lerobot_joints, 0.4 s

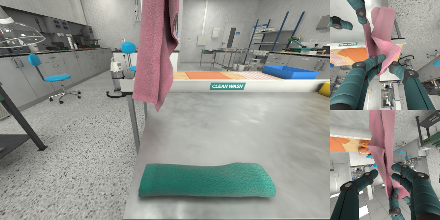R joints 99 66 -72 133 41 -59 -5, 492 -32 1172, 79 47 -40, -47 88 10, 29, tips 0 -24 145, 12 22 146, -12 22 146. L joints 120 42 -69 84 82 -94 -29, 549 32 1256, 58 2 -82, 9 99 8, 0, tips 0 8 147, 12 -6 147, -12 -6 148. Torso joints 484. Base. Head 0 30. Camera 199 0 1065, 87 0 -50, 0 -100 0
{"right_j1.pos": 99.0, "right_j2.pos": 66.3, "right_j3.pos": -71.6, "right_j4.pos": 132.8, "right_j5.pos": 40.8, "right_j6.pos": -58.6, "right_j7.pos": -4.8, "right_grip.pos": 23, "right_thumb_x.pos": 0.0, "right_thumb_y.pos": -23.9, "right_thumb_z.pos": 145.4, "right_index_x.pos": 11.5, "right_index_y.pos": 22.4, "right_index_z.pos": 146.4, "right_middle_x.pos": -11.5, "right_middle_y.pos": 22.4, "right_middle_z.pos": 146.5, "left_j1.pos": 120.5, "left_j2.pos": 42.2, "left_j3.pos": -69.2, "left_j4.pos": 83.8, "left_j5.pos": 82.4, "left_j6.pos": -93.7, "left_j7.pos": -29.0, "left_grip.pos": 0, "left_thumb_x.pos": 0.0, "left_thumb_y.pos": 7.9, "left_thumb_z.pos": 147.2, "left_index_x.pos": 11.5, "left_index_y.pos": -6.0, "left_index_z.pos": 147.2, "left_middle_x.pos": -11.5, "left_middle_y.pos": -5.9, "left_middle_z.pos": 148.4, "t1.pos": 483.8, "forward.pos": 0.0, "left.pos": 0.0, "turn_left.pos": 0.0, "pan.pos": 0.0, "tilt.pos": 30.1}

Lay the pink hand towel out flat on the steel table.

{"right_j1.pos": 98.5, "right_j2.pos": 63.6, "right_j3.pos": -72.3, "right_j4.pos": 127.9, "right_j5.pos": 40.1, "right_j6.pos": -58.0, "right_j7.pos": -5.9, "right_grip.pos": 24, "right_thumb_x.pos": 0.0, "right_thumb_y.pos": -23.8, "right_thumb_z.pos": 145.7, "right_index_x.pos": 11.5, "right_index_y.pos": 22.6, "right_index_z.pos": 146.5, "right_middle_x.pos": -11.5, "right_middle_y.pos": 22.7, "right_middle_z.pos": 146.6, "left_j1.pos": 120.5, "left_j2.pos": 42.3, "left_j3.pos": -69.2, "left_j4.pos": 83.8, "left_j5.pos": 82.4, "left_j6.pos": -93.7, "left_j7.pos": -29.0, "left_grip.pos": 0, "left_thumb_x.pos": 0.0, "left_thumb_y.pos": -4.0, "left_thumb_z.pos": 142.1, "left_index_x.pos": 11.5, "left_index_y.pos": 1.3, "left_index_z.pos": 144.0, "left_middle_x.pos": -11.5, "left_middle_y.pos": 4.5, "left_middle_z.pos": 144.1, "t1.pos": 483.8, "forward.pos": 0.0, "left.pos": 0.0, "turn_left.pos": 0.0, "pan.pos": 0.0, "tilt.pos": 30.1}
